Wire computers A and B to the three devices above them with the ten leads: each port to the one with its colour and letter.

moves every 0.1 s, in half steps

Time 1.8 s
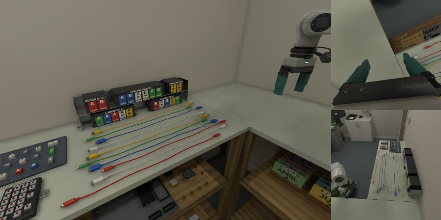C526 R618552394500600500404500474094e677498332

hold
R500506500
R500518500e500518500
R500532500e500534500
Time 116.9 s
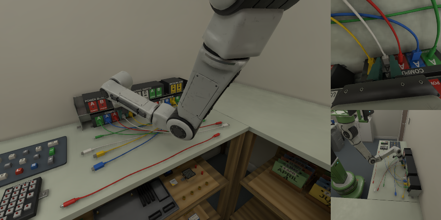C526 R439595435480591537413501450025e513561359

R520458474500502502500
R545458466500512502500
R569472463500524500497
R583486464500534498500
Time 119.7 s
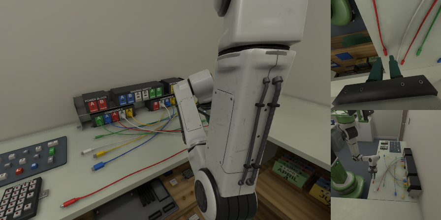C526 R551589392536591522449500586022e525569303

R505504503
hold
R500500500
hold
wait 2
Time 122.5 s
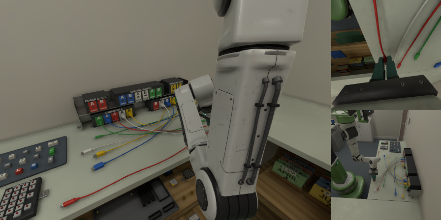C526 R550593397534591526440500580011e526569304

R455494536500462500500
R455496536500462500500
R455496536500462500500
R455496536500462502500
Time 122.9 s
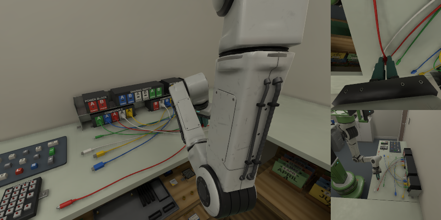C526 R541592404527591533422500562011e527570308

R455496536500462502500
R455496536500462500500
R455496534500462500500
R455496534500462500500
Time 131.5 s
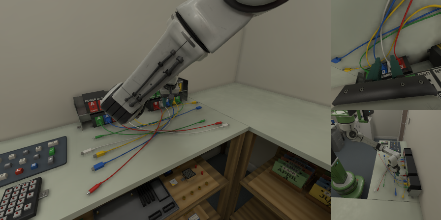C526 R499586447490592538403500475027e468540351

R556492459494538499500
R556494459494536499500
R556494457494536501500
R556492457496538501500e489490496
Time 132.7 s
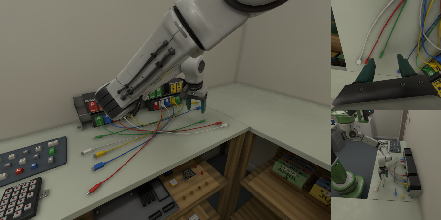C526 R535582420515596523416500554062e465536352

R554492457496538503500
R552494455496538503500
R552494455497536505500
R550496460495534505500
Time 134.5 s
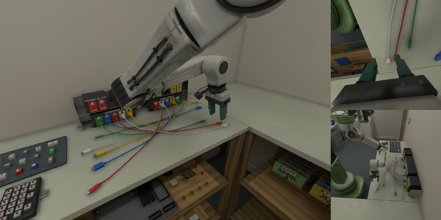C526 R557583406518598510449500586047e471535365

hold
hold
hold
hold
R502500500
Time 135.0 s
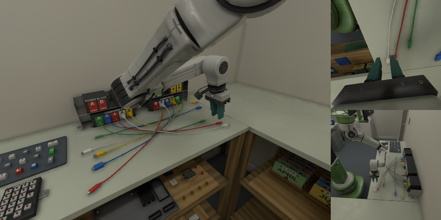C526 R556583406518598510449500586026e471535365

R511510504500504500500
R525526514500508500500
R545546525500514500500
R560562533500520500500
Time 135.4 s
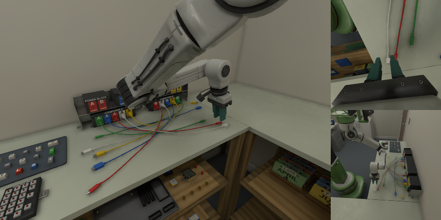C526 R562588409518598509454500589026e476537368

R555562530502518500500
R538554520502512500500
R520538509
R509524505
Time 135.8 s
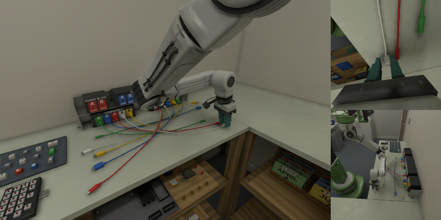C526 R570600413519598508463500593026e484540373

R502512502
hold
R500500500
R500500500500500500474
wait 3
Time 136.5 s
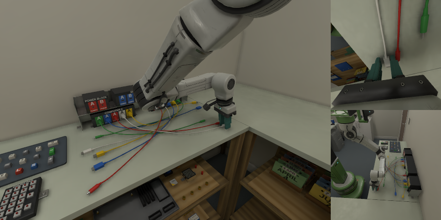C526 R571602413519598508463500593026e485541372

hold
hold
hold
hold
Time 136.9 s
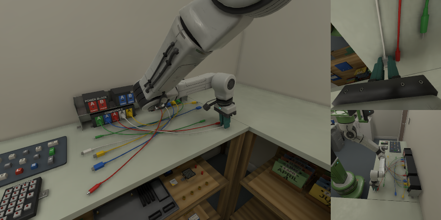C526 R571602413519598508463500593015e485541372

hold
hold
R498472500
R492448501500496500500
R467448507500484500500e471478497
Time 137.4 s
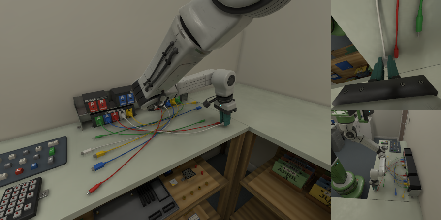C526 R570598414519598508462500593015e484539373

R438462516500470500500
R422472521500464500500
R422478519500462500500
R422480519500462500500
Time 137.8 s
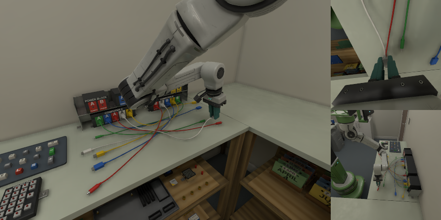C526 R555590417517598513440500580015e475537366

R420480519500462500500
R420480519500462502500
R422480519500462502500
R424480516500462500500
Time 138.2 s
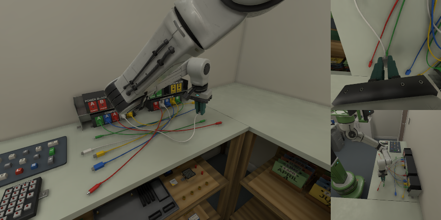C526 R540586421513598517423500563015e468536358

R421480515500462500500
R423480514500462500500
R423480514498462500500e478490475
R423480514498462500500e478488477
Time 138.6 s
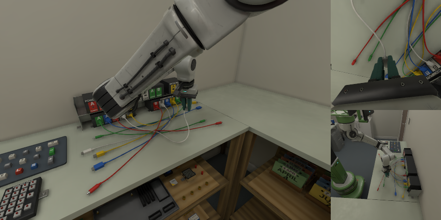C526 R524582424508598520408500539015e463535351

R425480514500464500500
R425480514500464502500
R421480515500462502500
R422480517500462500500
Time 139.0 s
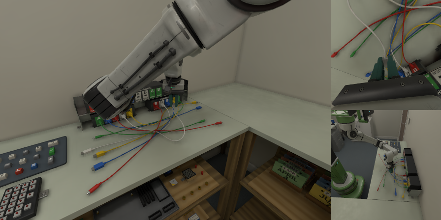C526 R505577428502598521400500509015e460533347

R420480517500462500500
R418480521500462500500
R417480523500462502500
R417480523500462502500e486480502
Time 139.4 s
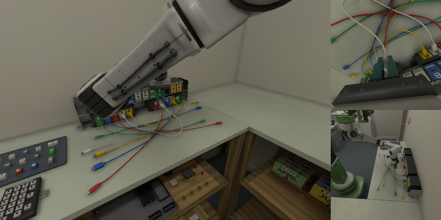C526 R488573432496598520402500481015e458531345

R419480523500462500500e487478506
R417480525500462500500e489480510
R419486527500466500500e492482513
R438506530502476502500e499490516
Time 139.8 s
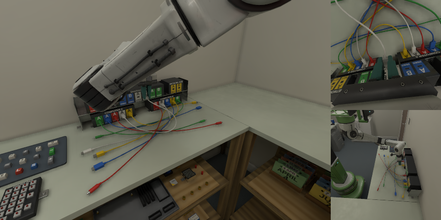C526 R470569437491598518411500455015e456527347

R458524531502486502500
R476526526
R485516521
R492506511
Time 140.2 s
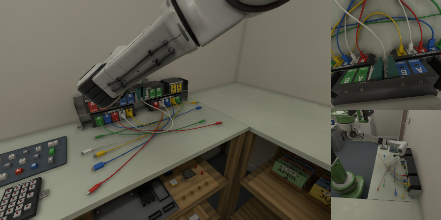C526 R464574442489598518414500449015e457526351

R497500507
R500498502
hold
hold
R500500502
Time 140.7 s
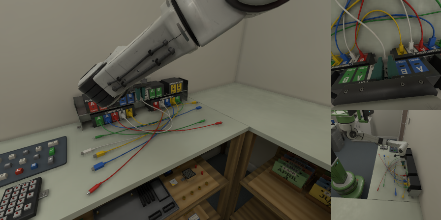C526 R463574444489598518414500449015e457526351

R499500504498500498500
R497500509
R495500509
R493500509
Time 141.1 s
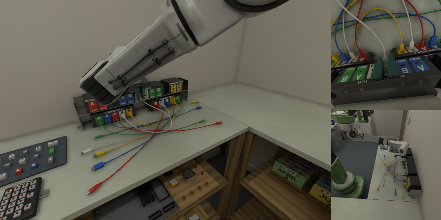C526 R463574445490598517414500449015e457525353

R494498511
R494500513
R492500515
R493500517
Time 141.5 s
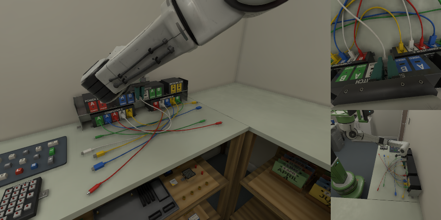C526 R462574446490598516414500449015e458524355

R491500520
R491500520
R489500520
R500500502500500500500
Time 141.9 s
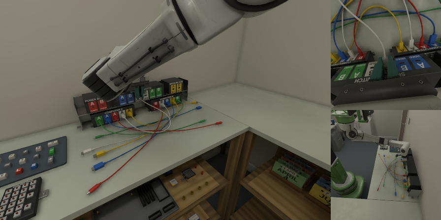C526 R461574447491599514414500449015e458524357

R500500502504500501500
hold
hold
hold
hold
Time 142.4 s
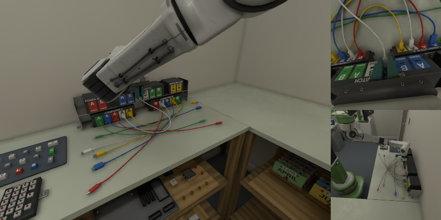C526 R461574447491598516414500449015e458524356

R502500502504502501510
hold
hold
hold
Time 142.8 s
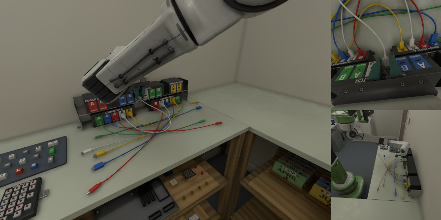C526 R462574447490598517414500450023e458525355

R502500498
hold
hold
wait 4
R498498500
